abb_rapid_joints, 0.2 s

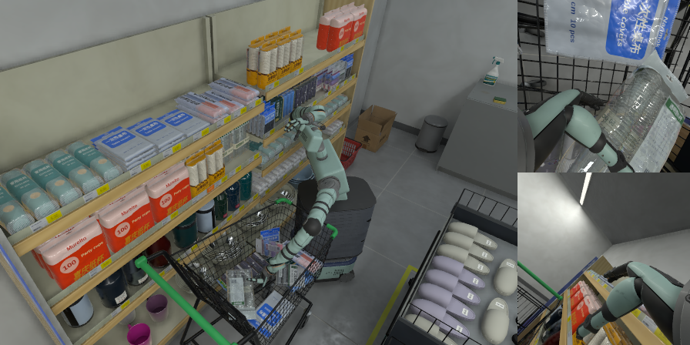R joints 170 19 -58 59 -141 86 -146, 392 242 1363, 62 44 -65, 53 37 76, 81, tips 13 -10 103, 18 89 104, 3 90 105. L joints 89 83 -124 80 157 13 138, 613 559 614, 97 14 -21, 21 -2 98, 81, tips 11 24 97, 18 -89 104, 4 -89 106. Torso joints 83. Camera 750 1643 2261, -11 -78 -62, -99 12 3
T_ROB_R: MoveAbsJ [170.2,18.8,-58.4,59.2,-140.9,85.7,-145.6], vmax, fine, tool0;
T_ROB_R: g_MoveTo 80.6;
T_ROB_R: Set_thumb [12.6,-10.4,103.3];
T_ROB_R: Set_index [17.8,89.0,104.3];
T_ROB_R: Set_middle [3.4,89.6,105.3];
T_ROB_L: MoveAbsJ [88.9,83.0,-123.9,80.2,157.3,13.0,137.9], vmax, fine, tool0;
T_ROB_L: g_MoveTo 80.6;
T_ROB_L: Set_thumb [11.5,23.7,97.2];
T_ROB_L: Set_index [17.7,-89.4,104.1];
T_ROB_L: Set_middle [3.6,-89.1,105.6];
Set_torso [82.9];

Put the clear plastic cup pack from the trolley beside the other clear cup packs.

T_ROB_R: MoveAbsJ [170.2,18.9,-58.4,59.4,-140.9,85.7,-145.5], vmax, fine, tool0;
T_ROB_R: Set_thumb [12.6,-10.3,103.3];
T_ROB_L: MoveAbsJ [86.4,80.4,-120.2,73.2,155.7,8.5,142.0], vmax, fine, tool0;
T_ROB_L: Set_thumb [11.6,25.1,96.9];
T_ROB_L: Set_index [17.6,-88.5,104.3];
T_ROB_L: Set_middle [3.6,-89.0,105.5];
